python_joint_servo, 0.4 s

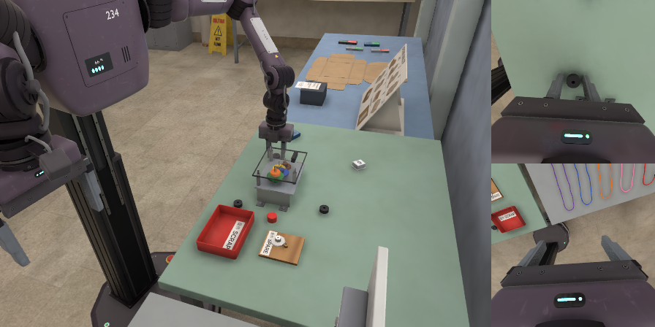R joints -17 128 18 114 -72 31 131, 417 -358 360, 0 0 -100, 0 -100 0, 110. L joints 73 74 -116 98 -48 -10 34, 357 403 15, 0 0 -100, 98 22 0, 38. Torso joints 864. Base. Camera 845 -512 711, -46 68 -58, 85 53 -5
right.servo_j([-0.289, 2.226, 0.323, 1.993, -1.253, 0.548, 2.287])
right.gripper.move(0.110)
left.servo_j([1.275, 1.287, -2.021, 1.716, -0.844, -0.179, 0.597])
left.gripper.move(0.038)
torso.move(0.864)
base.move(0.000, 0.000, 0.000)

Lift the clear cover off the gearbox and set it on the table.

right.servo_j([-0.287, 2.225, 0.322, 1.995, -1.253, 0.548, 2.287])
left.servo_j([1.292, 1.307, -2.010, 1.740, -0.872, -0.181, 0.601])
left.gripper.move(0.024)
